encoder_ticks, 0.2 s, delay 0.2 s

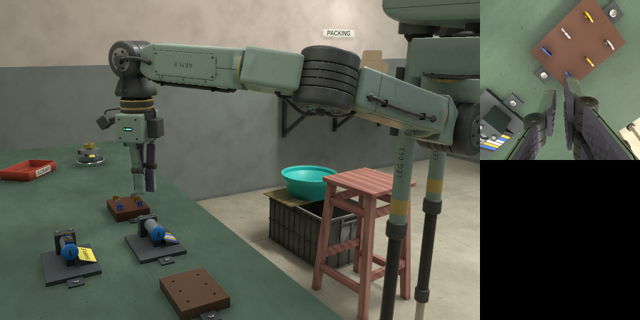R joints 10 108 95 65 72 93 -14, 686 -431 892, 0 0 -100, -88 -48 0, 8. Torso joints 583. Camera 1151 274 1158, -71 -66 -25, -68 73 0
2162,3271,3126,2786,2869,3112,1894,8,583

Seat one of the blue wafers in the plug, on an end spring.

2186,3274,3169,2788,2850,3071,1428,9,583
